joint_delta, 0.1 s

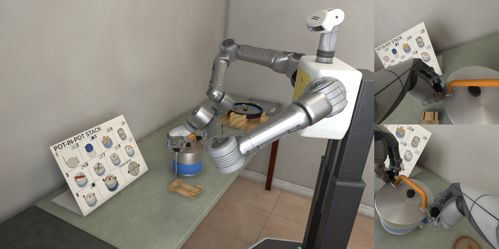R joints 86 53 -105 121 -142 69 -55, 540 -170 141, 5 13 -99, 95 -32 1, 23, tips 15 31 134, 26 70 136, 7 69 136, -11 44 71. L joints 56 31 -74 107 23 -78 92, 630 -15 142, 1 -14 -99, -100 1 -1, 23, tips 15 -32 135, 25 -71 135, 7 -70 135, -11 -44 71. Torso joints 795. Base. Camera 440 1290 822, 10 -92 -39, -99 -13 4

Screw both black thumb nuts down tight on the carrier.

R498503502500501496503482t501503500i500497500m500494500r500500501 L501499498499500499499482t501495500i500505500m500503500r500500500
